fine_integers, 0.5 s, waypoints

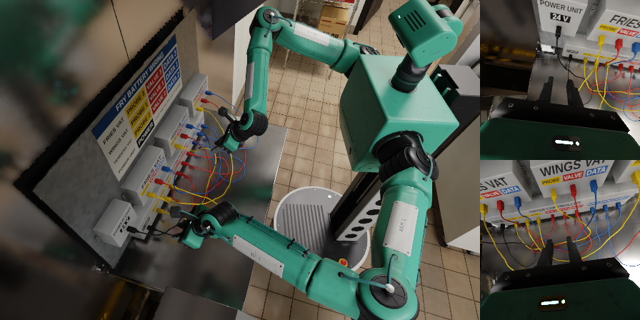R 614 32 254, 59 -15 -79, -25 -97 0, 28. L 702 365 251, 60 -16 -79, -26 -96 0, 28. Base. Camera 558 693 1043, -3 -61 -79, -100 -2 5
61434,3191,25380,28742,-3707,9872,2774,70197,36525,25062,28688,-3865,9894,2775,0,0,0

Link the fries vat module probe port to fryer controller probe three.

61303,2817,25757,28744,-3925,9849,2774,70217,36644,24987,28644,-3767,9766,2775,74,-16,-6
